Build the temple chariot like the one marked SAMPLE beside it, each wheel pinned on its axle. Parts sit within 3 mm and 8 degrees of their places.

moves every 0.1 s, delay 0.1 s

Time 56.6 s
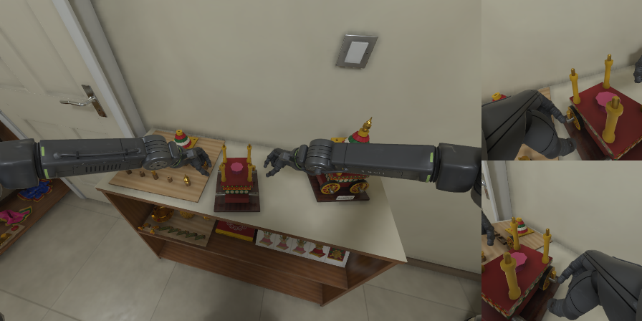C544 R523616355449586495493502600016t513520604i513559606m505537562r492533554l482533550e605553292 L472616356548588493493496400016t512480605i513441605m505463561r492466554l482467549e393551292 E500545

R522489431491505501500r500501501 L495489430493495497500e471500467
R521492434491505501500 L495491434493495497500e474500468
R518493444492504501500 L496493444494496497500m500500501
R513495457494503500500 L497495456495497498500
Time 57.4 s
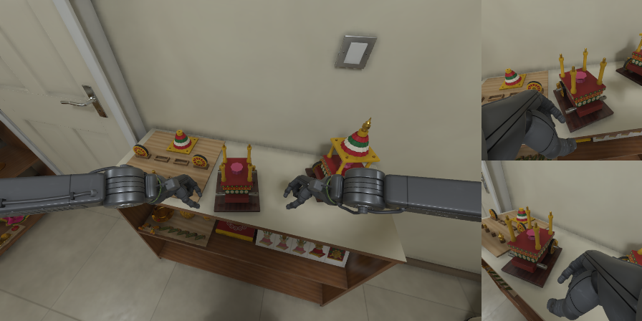C544 R532612327447584489501514599016t513520604i513559606m505537562r492534555l482533550e619552274 L470612328553584489500486401016t512480605i513441605m505463562r492466555l482467549e381552277 E500545

hold
hold
hold
B500504499
B500512497
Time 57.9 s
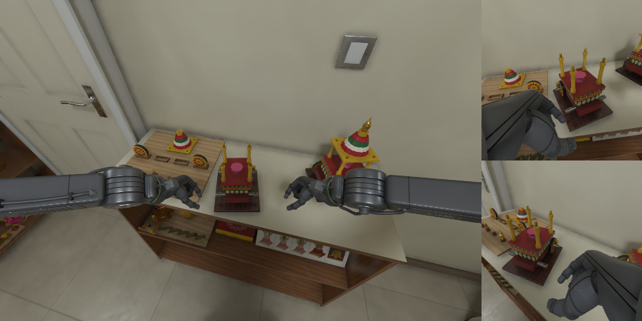C544 R532612327447584488501514599016t513520604i513559606m505537562r492534555l482533550e619552273 L470612328553584488500486401016t512480605i513441605m505463562r492466555l482467549e381552277 E500545

L499500499 B500521494
B500529492
B499537490
B499544488
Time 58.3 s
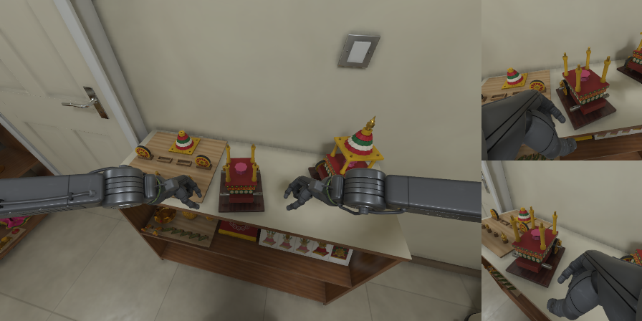C544 R532612327447584488500514599016t513520604i513559606m505537562r492534555l482533550e616552273 L470612328553584488500486401016t512480605i513441605m505463562r492466555l482467549e378552277 E500545

B500550486
B500555484
B500560483
B500564482
